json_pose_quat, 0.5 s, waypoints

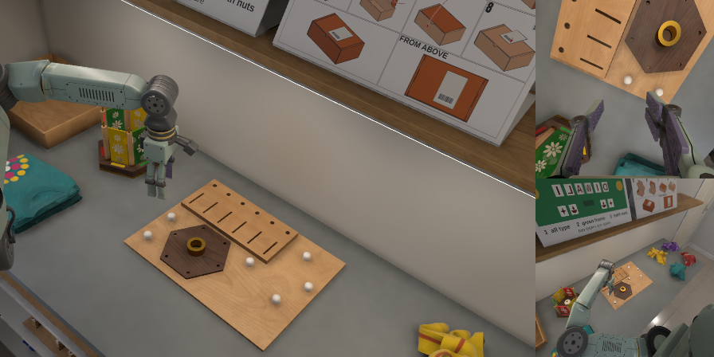R 656 -34 125, 0 1 -100, -92 -39 -1, 64. Base. Camera -28 -775 1025, 63 41 -66, 61 -79 9
{"arm": {"position": [0.656, -0.034, 0.125], "rotation": [0.004, -0.834, 0.551, 0.001], "gripper": 0.064}, "base": [0.000, 0.000, 0.000]}

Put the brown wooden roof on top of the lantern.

{"arm": {"position": [0.624, -0.169, 0.068], "rotation": [0.002, -0.834, 0.552, 0.000]}}
